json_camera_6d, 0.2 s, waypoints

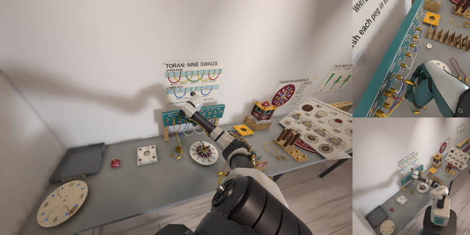R 85 32 828, -54 48 69, 84 29 46, 2, tips 19 34 106, 19 57 108, 7 45 64, -10 43 57, -22 41 52. Base. Head -45 35. Camera 717, 0 -82 -58
{"arm": {"position": [0.085, 0.032, 0.828], "rotation": [-0.028, -0.828, 0.561, 0.840, 0.285, 0.462], "gripper": 0.002, "thumb": [0.019, 0.034, 0.106], "index": [0.019, 0.057, 0.108], "middle": [0.007, 0.045, 0.064], "ring": [-0.010, 0.043, 0.057], "little": [-0.022, 0.041, 0.052]}, "base": [0.000, 0.000, 0.000], "head": [-0.784, 0.610]}

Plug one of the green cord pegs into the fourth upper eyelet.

{"arm": {"position": [0.081, 0.027, 0.839], "rotation": [-0.042, -0.828, 0.559, 0.842, 0.272, 0.466], "gripper": 0.001, "thumb": [0.019, 0.038, 0.104], "index": [0.020, 0.051, 0.104], "middle": [0.007, 0.045, 0.063], "ring": [-0.010, 0.043, 0.056], "little": [-0.022, 0.042, 0.051]}, "base": [0.000, 0.000, 0.000], "head": [-0.784, 0.610]}
